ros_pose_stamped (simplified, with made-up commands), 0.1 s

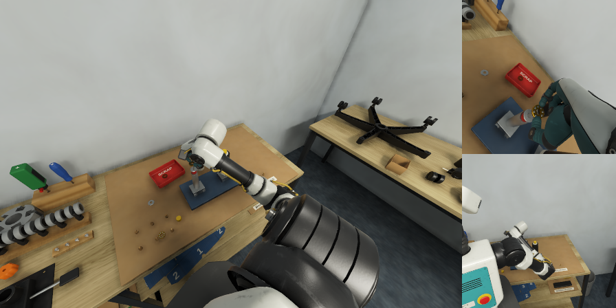R 450 -332 207, 0 0 -100, 100 0 0, 11, tips 18 28 107, 18 64 108, 7 45 64, -10 43 56, -21 41 52. Base. Head -51 42. Camera 64 -70 701, 43 -58 -69, -78 -62 3
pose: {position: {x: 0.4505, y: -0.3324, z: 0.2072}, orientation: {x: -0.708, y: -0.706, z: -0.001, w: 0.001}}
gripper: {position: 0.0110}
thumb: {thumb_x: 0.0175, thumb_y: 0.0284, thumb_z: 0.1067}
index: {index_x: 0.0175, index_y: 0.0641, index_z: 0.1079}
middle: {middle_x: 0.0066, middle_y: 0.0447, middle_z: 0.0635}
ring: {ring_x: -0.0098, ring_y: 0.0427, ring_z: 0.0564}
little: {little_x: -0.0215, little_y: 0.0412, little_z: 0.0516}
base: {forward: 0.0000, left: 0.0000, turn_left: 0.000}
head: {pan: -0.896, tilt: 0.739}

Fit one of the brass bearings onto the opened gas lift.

pose: {position: {x: 0.4502, y: -0.3330, z: 0.1974}, orientation: {x: -0.708, y: -0.706, z: -0.001, w: 0.001}}
gripper: {position: 0.0000}
thumb: {thumb_x: 0.0175, thumb_y: 0.0304, thumb_z: 0.1050}
index: {index_x: 0.0185, index_y: 0.0583, index_z: 0.1052}
middle: {middle_x: 0.0066, middle_y: 0.0442, middle_z: 0.0638}
ring: {ring_x: -0.0099, ring_y: 0.0421, ring_z: 0.0565}
little: {little_x: -0.0205, little_y: 0.0403, little_z: 0.0523}
base: {forward: 0.0000, left: 0.0001, turn_left: 0.000}
